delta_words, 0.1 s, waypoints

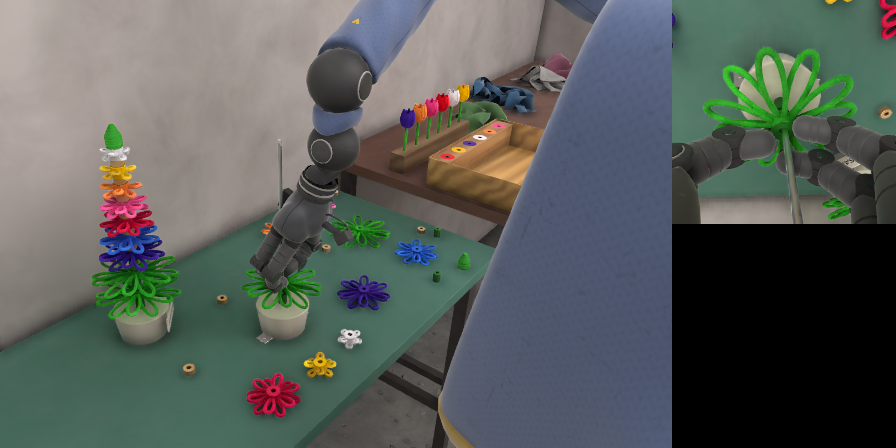R -79 572 833, -32 94 8, -55 -12 -83, 7, tips 0 -19 159, 15 16 161, -15 4 158. Camera 674, 1 49 87, 100 -3 0

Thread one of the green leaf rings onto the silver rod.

R right 1 down 8 tipaway 0 close 7t500505497i500490494m500500500
